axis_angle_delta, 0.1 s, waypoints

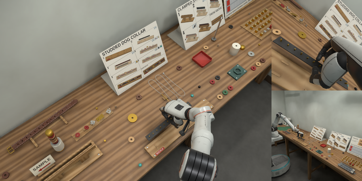R 442 -441 65, 8 1 -100, 100 0 8, 13, tips 24 41 155, 25 88 157, 9 64 89, -14 61 80, -31 59 72. Base. Camera 113 120 1361, 39 -36 -85, -68 -73 0

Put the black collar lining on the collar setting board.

position: -3.5 -2.3 -1.0; rotation: 0.62 0.07 0.78 3.6; gripper: 0.0; thumb: 0.1 1.3 -0.6; index: 0.2 -1.1 -0.5; middle: 0.0 0.0 0.0; ring: 0.0 0.0 0.0; little: 0.1 -0.1 0.0
base: 0.0 0.0 0.0
